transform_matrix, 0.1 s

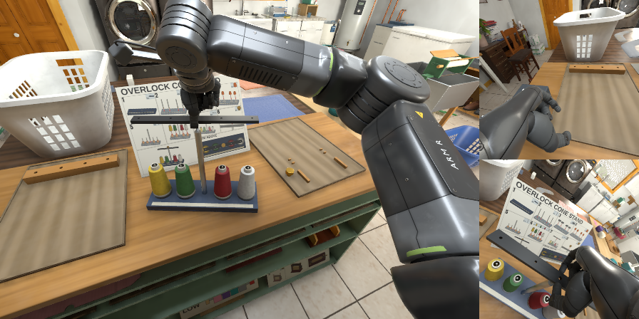R 547 -104 1079, -1 0 -100, 95 -32 -1, 10, tips 18 29 107, 18 64 108, 6 45 62, -10 42 56, -22 41 51. L 469 392 932, 24 -40 -88, -87 -50 0, 26, tips 15 -19 124, 15 -75 126, 7 -43 74, -10 -41 66, -21 -39 60. Base. Head -22 36. Camera 118 -30 1336, 69 -30 -66, -37 -93 3
right matrix: 0.319 0.948 -0.009 0.547 0.948 -0.319 0.003 -0.104 0.000 -0.010 -1.000 1.079; gripper: 0.010; thumb: 0.018 0.029 0.107; index: 0.018 0.064 0.108; middle: 0.006 0.045 0.062; ring: -0.010 0.042 0.056; little: -0.022 0.041 0.051
left matrix: 0.441 -0.866 0.237 0.469 -0.765 -0.501 -0.405 0.392 0.469 -0.003 -0.883 0.932; gripper: 0.026; thumb: 0.015 -0.019 0.124; index: 0.015 -0.075 0.126; middle: 0.007 -0.043 0.074; ring: -0.010 -0.041 0.066; little: -0.021 -0.039 0.060
base: 0.000 0.000 0.000
head: -0.381 0.633

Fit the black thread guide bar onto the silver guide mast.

right matrix: 0.315 0.949 -0.007 0.547 0.949 -0.315 0.002 -0.104 -0.001 -0.007 -1.000 1.074; gripper: 0.000; thumb: 0.017 0.034 0.104; index: 0.019 0.057 0.105; little: -0.021 0.041 0.051
left matrix: 0.440 -0.866 0.238 0.468 -0.765 -0.501 -0.405 0.391 0.470 -0.004 -0.883 0.932; index: 0.015 -0.076 0.125; middle: 0.007 -0.044 0.073
